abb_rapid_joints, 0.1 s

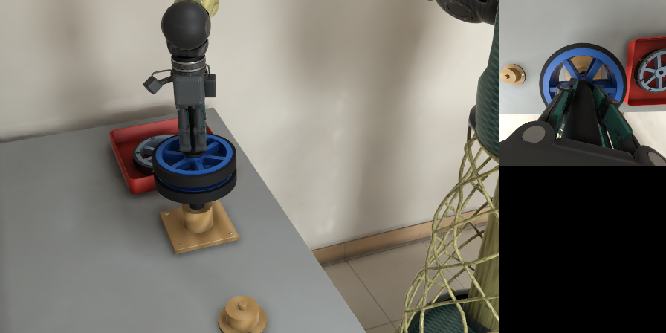R joints 137 71 33 114 -82 -74 77, 620 -474 231, 0 1 -100, -68 -74 -1, 28. Torso joints 685. Camera 1294 385 868, -58 -60 -55, -72 70 0
MoveAbsJ [137.4,71.3,32.6,114.2,-81.7,-73.7,77.0], vmax, fine, tool0;
g_MoveTo 28.4;
Set_torso [685.4];

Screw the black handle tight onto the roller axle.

MoveAbsJ [137.8,70.9,31.3,114.1,-81.8,-72.6,102.9], vmax, fine, tool0;
g_MoveTo 17.7;
